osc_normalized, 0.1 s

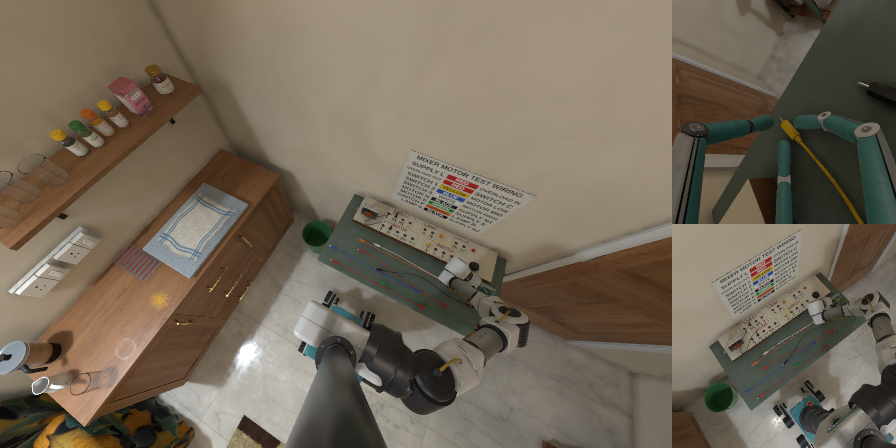R 523 -596 788, 2 -82 -57, -2 57 -82, 26, tips 0 -19 200, 17 10 199, -16 9 199. Base. Camera 31 18 1991, 37 20 -91, 46 -89 -1

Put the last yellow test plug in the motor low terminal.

[0.000, 0.001, -0.027, 0.000, 0.000, 0.000, 0.76, 0.000, 0.017, -0.003, -0.019, -0.013, -0.006, 0.023, -0.016, -0.007, 0.000, 0.000, 0.000]
